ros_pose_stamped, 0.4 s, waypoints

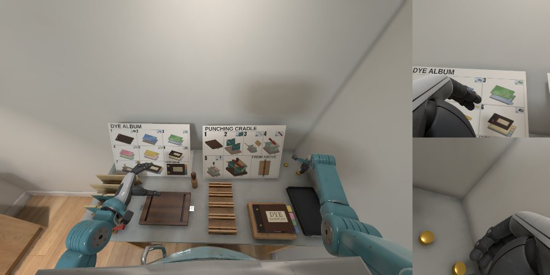R 479 -537 62, 0 0 -100, 67 -74 0, 19, tips 15 30 125, 24 63 125, 6 64 125. L 360 191 230, 49 -60 -63, -87 -39 -31, 96, tips 15 12 123, 21 -106 124, 4 -106 125. Base. Camera 101 -2 716, 70 -2 -72, -3 -100 0
right_pose: {position: {x: 0.4792, y: -0.5373, z: 0.0624}, orientation: {x: -0.933, y: -0.361, z: -0.002, w: 0.001}}
right_gripper: {position: 0.0186}
right_thumb: {thumb_x: 0.0153, thumb_y: 0.0300, thumb_z: 0.1245}
right_index: {index_x: 0.0236, index_y: 0.0631, index_z: 0.1251}
right_middle: {middle_x: 0.0060, middle_y: 0.0639, middle_z: 0.1251}
left_pose: {position: {x: 0.3602, y: 0.1913, z: 0.2301}, orientation: {x: 0.723, y: -0.541, z: 0.418, w: 0.101}}
left_gripper: {position: 0.0960}
left_thumb: {thumb_x: 0.0151, thumb_y: 0.0119, thumb_z: 0.1231}
left_index: {index_x: 0.0212, index_y: -0.1056, index_z: 0.1243}
left_middle: {middle_x: 0.0041, middle_y: -0.1062, middle_z: 0.1253}
base: {forward: 0.0000, left: 0.0000, turn_left: 0.000}

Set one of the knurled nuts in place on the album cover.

right_pose: {position: {x: 0.4913, y: -0.5478, z: 0.0138}, orientation: {x: -0.934, y: -0.358, z: 0.003, w: -0.001}}
right_gripper: {position: 0.0363}
right_thumb: {thumb_x: 0.0153, thumb_y: 0.0211, thumb_z: 0.1245}
right_index: {index_x: 0.0236, index_y: 0.0720, index_z: 0.1251}
right_middle: {middle_x: 0.0060, middle_y: 0.0728, middle_z: 0.1251}
